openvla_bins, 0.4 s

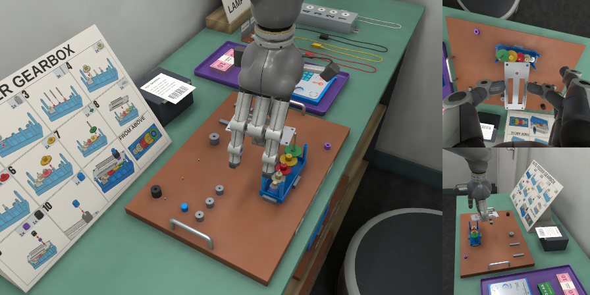R 88 -37 714, 4 72 69, -40 65 -65, 39, tips 0 -32 158, 30 95 176, 0 30 160, -30 95 176. Camera 624, -5 -71 -70

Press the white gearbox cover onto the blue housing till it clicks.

139 126 125 122 53 57 42 128 128 128 128 128 128 128 128 128 128 128 128
